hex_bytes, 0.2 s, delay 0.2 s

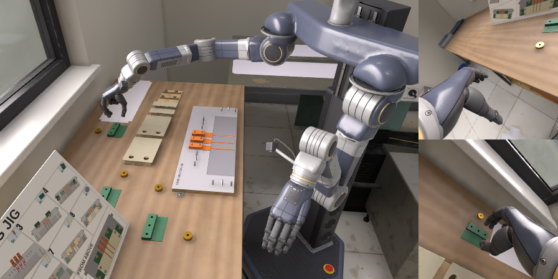R -359 671 1065, 1 100 0, -99 1 10, 38, tips 15 21 124, 24 73 125, 6 73 125, -10 40 66, -21 39 60. L 178 657 508, 0 100 0, 59 0 81, 96, tips 15 12 123, 21 -106 124, 4 -106 125, -13 -107 122, -28 -104 102. Base. Camera 1578, 0 60 80, 100 -1 0

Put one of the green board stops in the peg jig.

7F982083480080080099E800800800800800800800800800800800800800800800800800800800800800000800800800800800800800800800800800800800800800800800800
